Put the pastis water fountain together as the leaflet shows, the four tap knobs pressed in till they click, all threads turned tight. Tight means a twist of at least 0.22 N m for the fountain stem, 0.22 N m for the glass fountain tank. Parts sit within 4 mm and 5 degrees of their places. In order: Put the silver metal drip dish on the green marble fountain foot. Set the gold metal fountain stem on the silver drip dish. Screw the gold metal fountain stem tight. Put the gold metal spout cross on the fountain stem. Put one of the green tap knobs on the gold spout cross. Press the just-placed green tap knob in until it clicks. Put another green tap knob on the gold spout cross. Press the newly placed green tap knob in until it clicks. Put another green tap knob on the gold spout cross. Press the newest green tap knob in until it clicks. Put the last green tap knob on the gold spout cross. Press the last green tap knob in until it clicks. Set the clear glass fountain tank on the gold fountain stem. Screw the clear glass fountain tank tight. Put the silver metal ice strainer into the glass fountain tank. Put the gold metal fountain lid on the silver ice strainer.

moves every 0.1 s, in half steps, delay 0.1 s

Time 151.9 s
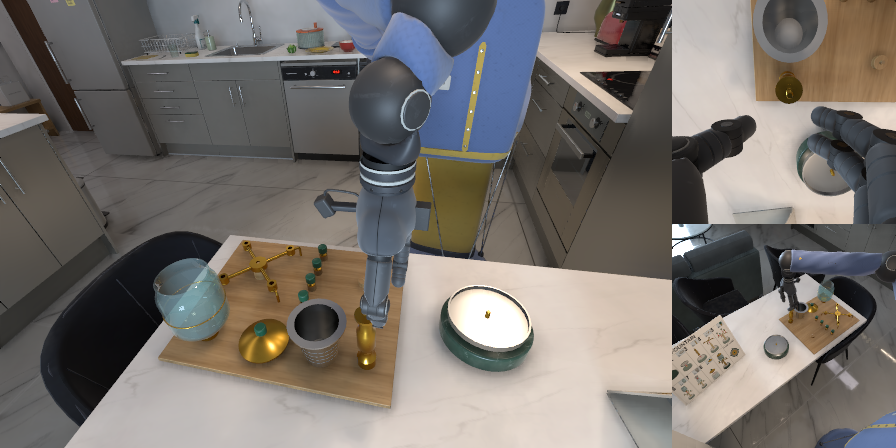C536 R509592331500600500529500596052t500461676i515535678m485535678e490488441

R474554510t500501500i500499500m500499500
R478560508t500505499i500496499m500496499
R487562507t500502500i500499500m500499500
R494558505t500504500i500497500m500497500
R496552505t500500501i500501501m500501501
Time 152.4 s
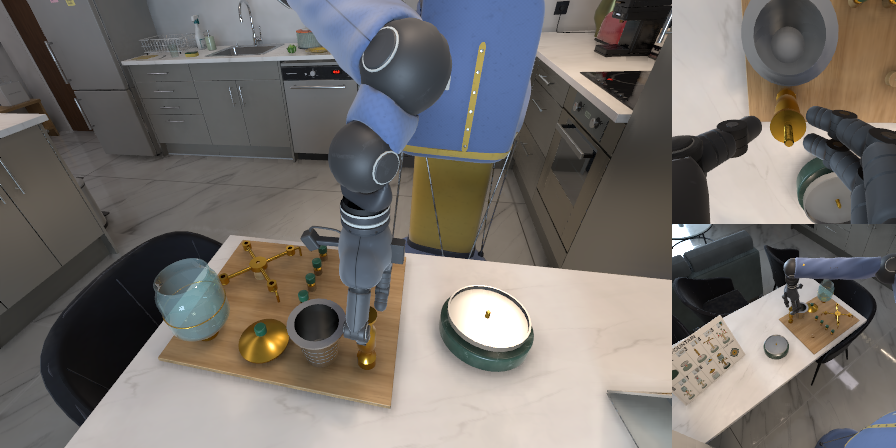C536 R503608333500600500529500596043t500466676i515531678m485531678e482495440

R498542503
R500530503
R503520502i500501500m500501500
R503508502
hold
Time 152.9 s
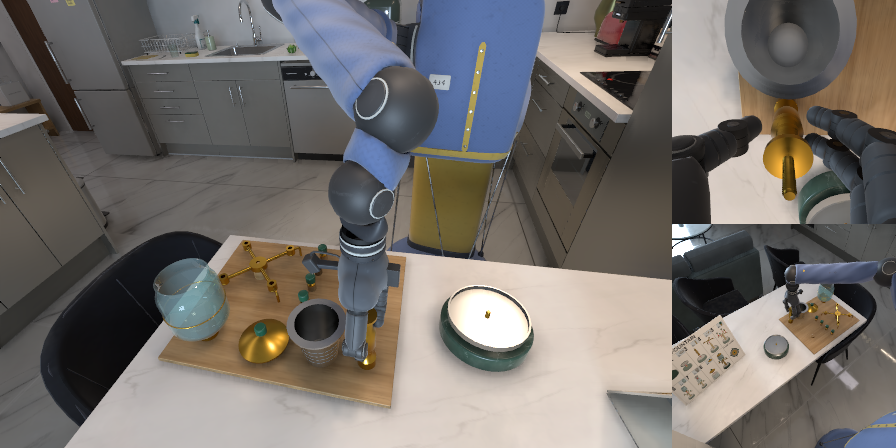C536 R502617334500600500529500596044t500466677i515532678m485532678e479501439

hold
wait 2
Rt500509500i500491500m500491500
Rt500513500i500487500m500487500
Rt500513500i500487500m500487500
Rt500503499i500497499m500497499
